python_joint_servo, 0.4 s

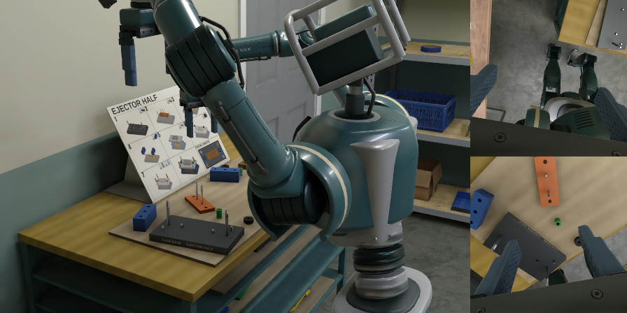R joints 130 28 -125 81 -54 84 -114, 513 -179 249, 0 0 -100, -44 -90 0, 65. L joints -15 147 54 79 145 -115 38, 347 231 496, 0 0 -100, 0 -100 0, 110. Torso joints 411. Base. Camera -332 1073 713, 48 -81 -34, -86 -51 0
right.servo_j([2.266, 0.486, -2.187, 1.416, -0.937, 1.461, -1.987])
right.gripper.move(0.065)
left.servo_j([-0.267, 2.561, 0.947, 1.377, 2.525, -2.009, 0.669])
left.gripper.move(0.110)
torso.move(0.411)
base.move(0.000, 0.000, 0.000)

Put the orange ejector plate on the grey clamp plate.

right.servo_j([2.072, 0.534, -2.175, 1.452, -1.097, 1.318, -1.871])
left.servo_j([-0.268, 2.563, 0.947, 1.375, 2.525, -2.010, 0.669])
